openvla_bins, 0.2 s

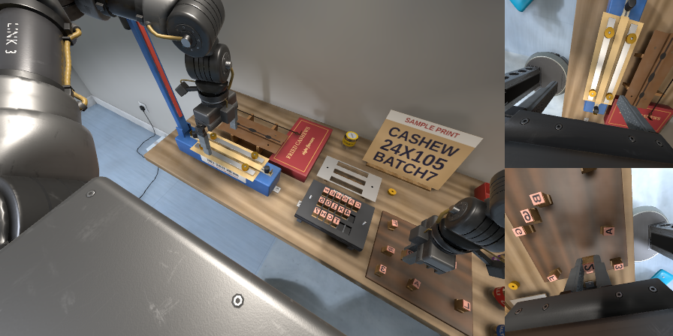R 406 224 534, 0 60 80, -53 68 -51, 19. L -88 -88 584, 0 60 80, 53 -67 51, 110. Base. Camera 621, 0 -60 -80

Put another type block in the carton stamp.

117 107 116 128 128 128 0 128 128 128 128 128 128 255 128 128 128
